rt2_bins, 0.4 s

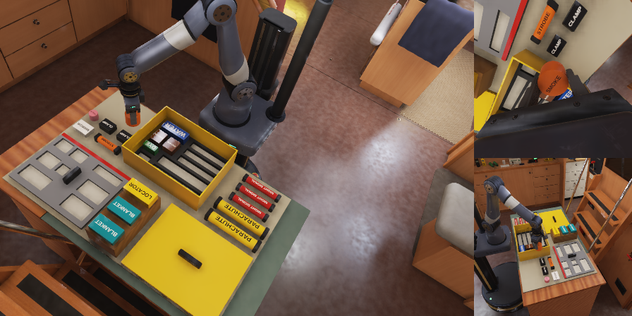R 380 -249 190, -1 0 -100, -65 -76 1, 53. Base. Camera 985 354 1191, -56 -16 -81, -52 83 19

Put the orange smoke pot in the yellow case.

0 161 179 108 128 128 128 148 128 128 128
